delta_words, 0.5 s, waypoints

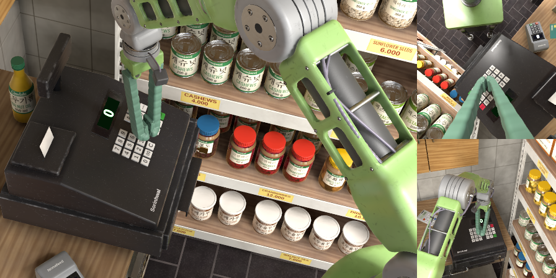R -2 1178 915, 8 99 -7, -81 2 -58, 0. Camera 2110, 9 79 60, 99 -11 0

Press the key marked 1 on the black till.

R left 2 down 27 near 49 tipnear 1
